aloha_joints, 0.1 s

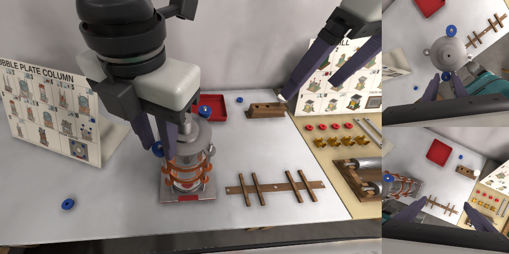R joints 123 62 -93 112 110 -102 37, 403 -280 318, 13 4 -99, 26 -96 0, 120. L joints 136 20 -106 116 131 -75 53, 305 41 273, 0 0 -100, -51 -86 0, 37. Torso joints 379. Base. Head -4 51. Camera 146 -6 522, 63 -4 -78, -7 -100 0
[2.382, 0.353, -1.850, 2.027, 2.282, -1.317, 0.929, 0.29, 2.155, 1.082, -1.627, 1.952, 1.925, -1.777, 0.644, 0.93, 0.379, 0.000, 0.000, 0.000, -0.071, 0.890]

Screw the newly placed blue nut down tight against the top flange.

[2.476, 0.321, -1.945, 2.024, 2.361, -1.247, 1.364, 0.29, 2.155, 1.083, -1.627, 1.952, 1.925, -1.777, 0.643, 0.93, 0.379, 0.000, 0.000, 0.000, -0.071, 0.890]
